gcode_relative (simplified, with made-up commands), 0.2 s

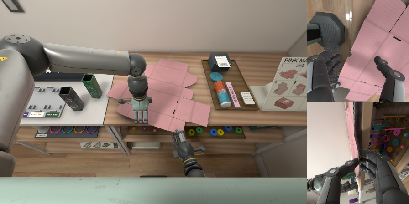R 396 -123 886, 95 20 -24, -23 -6 -97, 0, tips 0 -5 140, 23 9 145, 0 9 145, -23 9 145. L 477 58 939, 0 -1 -100, 100 1 0, 85, tips 0 51 145, 23 -50 147, 0 -51 147, -23 -51 147. Base. Head 0 56. Camera 125 0 1563, 56 0 -83, 0 -100 0

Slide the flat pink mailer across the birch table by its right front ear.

T1 G91 G1 X-9.7 Y-10.6 Z-0.1 A0.0 B-0.1 C2.9 S0.0
T2 G91 G1 X-0.1 Y-0.4 Z0.1 A0.0 B0.0 C0.0 S84.4
